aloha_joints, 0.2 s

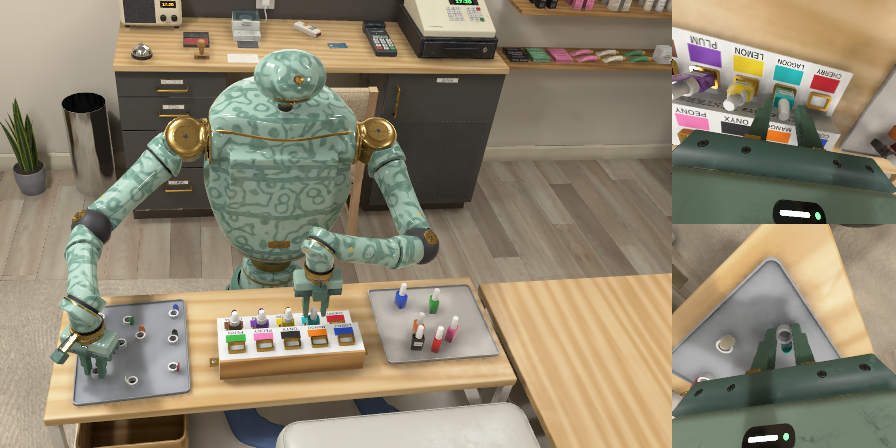R joints 49 48 -29 77 99 -123 -108, 530 -430 22, 1 -1 -100, -35 -94 0, 22. L joints 71 20 -68 107 121 -139 -47, 434 73 78, 0 0 -100, -2 100 0, 32. Torso joints 318. Base. Camera 1553 -163 1268, -76 18 -62, 15 98 9
[1.238, 0.351, -1.190, 1.870, 2.111, -2.427, -0.826, 0.29, 0.854, 0.842, -0.509, 1.345, 1.721, -2.150, -1.887, 0.20, 0.318, 0.000, 0.000, 0.000]

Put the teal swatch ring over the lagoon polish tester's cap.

[1.307, 0.360, -1.215, 1.884, 2.169, -2.408, -0.751, 0.29, 0.880, 0.865, -0.522, 1.384, 1.785, -2.202, -1.826, 0.00, 0.318, 0.000, 0.000, 0.000]
